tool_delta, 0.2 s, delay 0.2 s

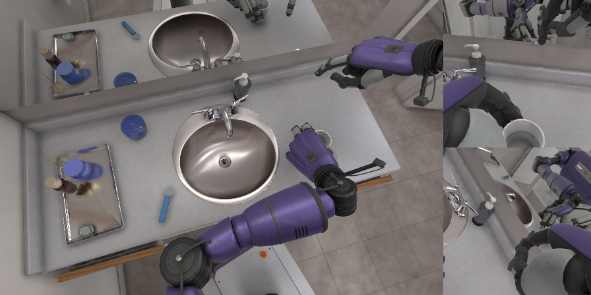R 484 733 499, 4 100 5, -71 0 71, 0, tips 57 137 165, 50 193 212, 10 71 112, -17 65 102, -38 65 95. L 420 893 344, 47 79 40, 65 0 -76, 73, tips 26 -30 218, 42 -130 219, 11 -130 219, -18 -75 98, -39 -73 89. Camera 963, 4 94 33, 100 -4 0

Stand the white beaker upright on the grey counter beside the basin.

R500500499t500500500i500500499m500500500r500500501l500500500 L491501512500502500485t502482497i499508499m500509498r499500500l501501500
